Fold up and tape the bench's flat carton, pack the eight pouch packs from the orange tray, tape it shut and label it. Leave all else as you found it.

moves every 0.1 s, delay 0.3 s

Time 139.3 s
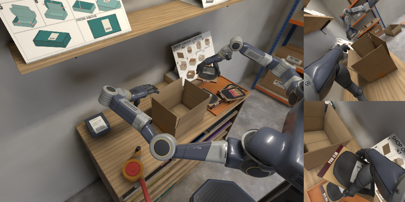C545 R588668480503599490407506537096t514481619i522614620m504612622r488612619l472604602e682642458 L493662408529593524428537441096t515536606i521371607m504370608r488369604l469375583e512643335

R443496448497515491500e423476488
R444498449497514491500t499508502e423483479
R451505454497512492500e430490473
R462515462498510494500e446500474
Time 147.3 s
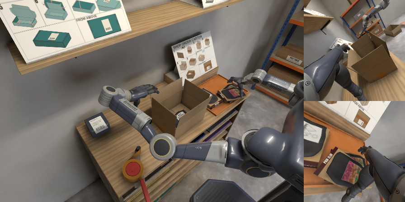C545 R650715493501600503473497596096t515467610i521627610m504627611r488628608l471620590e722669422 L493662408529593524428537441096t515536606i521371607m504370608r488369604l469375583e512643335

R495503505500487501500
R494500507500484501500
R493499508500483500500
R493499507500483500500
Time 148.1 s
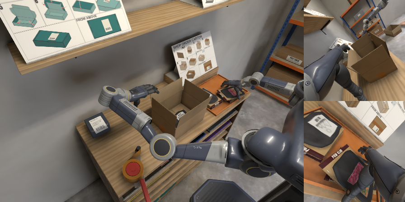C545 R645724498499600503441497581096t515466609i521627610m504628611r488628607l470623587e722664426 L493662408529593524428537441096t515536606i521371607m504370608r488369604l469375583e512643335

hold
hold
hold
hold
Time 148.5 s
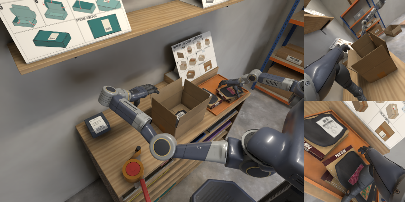C545 R644724500502600500433501574096t515466609i521627610m504628611r488628607l470623587e720660431 L493663408529593523428537441096t515536606i521371607m504370608r488369604l469375583e512643335

R500500499t500503503i500494504m500495504r500495504l501496505
R500501499t500506505i500493505m500494505r500494505l501495505
Rt500505504m500494504r500494504l501495505
Rt500499499i500500501m500494504r500494504l501496504
R501499499i500501499m500495504r500494504
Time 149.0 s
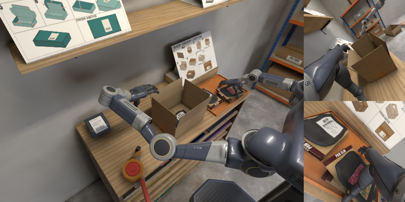C545 R644724500501600500433501574096t515467610i521625611m504627612r488627608l470622588e720660430 L493662408529593524428537441096t515536606i521371607m504370608r488369604l469375583e512643335

Rm500495503l500496504
Rm500495503r500495503l500495504
Rm500495503r500495503l500495504
Rm500495503r500496503l500496503
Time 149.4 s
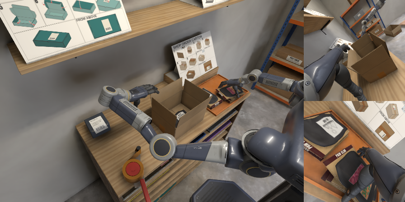C545 R644724499502600500433501574096t515468610i521623613m504618619r488618615l472615594e720660430 L493663408529593524428537441096t515536606i521371607m504370608r488369604l469375583e512643335

Rm500495503r500496503l500496503
R500500499m500495503r500495503l500496503
Rt500503502i500499501m500499500r500501499l500501499
Rt500508505i500496502m500499499
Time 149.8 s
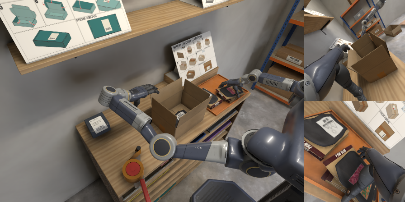C545 R644724499501600500433501574096t515467610i521623613m504612622r488613618l472610599e720660430 L493662408529593524428537441096t515536606i521371607m504370608r488369604l469375583e512643335

Rt500512507i499493503m500497499
Rt500511506m500495501
R500499500t499508504i500491505m500490503r500498502l499500500
Rt498506502i500489506m500488503r500496502
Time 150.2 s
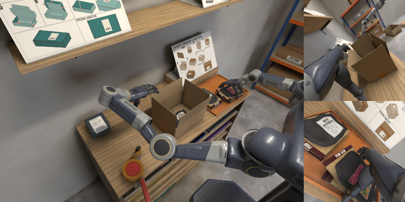C545 R644724499502600500433501574096t516471613i521621614m504611623r488612619l473607601e720660430 L493662408529593524428537441096t515536606i521371607m504370608r488369604l469375583e512643335

R501499499i500488506l499500500
R501499499
Ri500488506m500488503
Rt501503501i500491504m500491502
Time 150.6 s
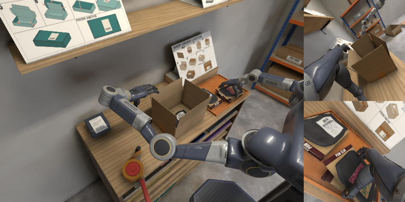C545 R644724500502600500433501574096t516478617i521621614m504611623r488611620l472605602e720660431 L493662408529593524428537441096t515536606i521371607m504370608r488369604l469375583e512643335

Rt497501501i500497502m500497501l500501500
R500500499t499499499i500501499m500501499r500501500
Rt502498499i500502498m500502498r500503499l500502499
R500498499t501498498i500502498m500503498r500504498l500503498
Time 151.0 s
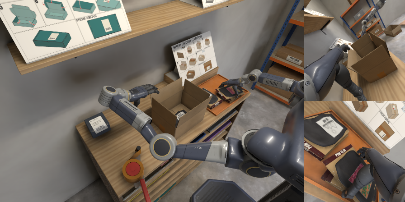C545 R644724500501600500433501574096t518477617i521621614m504611624r488609620l472604602e720660430 L493662408529593524428537441096t515536606i521371607m504370608r488369604l469375583e512643335

R500492499t502496497i500503497m500503497r500505497l500504497
R500484500t499495496i500505496m500510492r500507495l500508494
R501472500t497497497i500502498m500508493r500508494l499512490
R501461501t497499499i500498502m500505496r500508494e504479506
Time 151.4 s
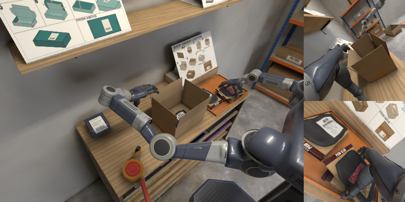C545 R644724500502600500433501574096t518475616i521624612m504615621r488613619l472607601e720660431 L493662408529593524428537441096t515536606i521371607m504370608r488369604l469375583e512643335

R502453502i500495504l499506494e504474507
R502451502499500500500e503473507
R501468501t499500500e501483505
hold
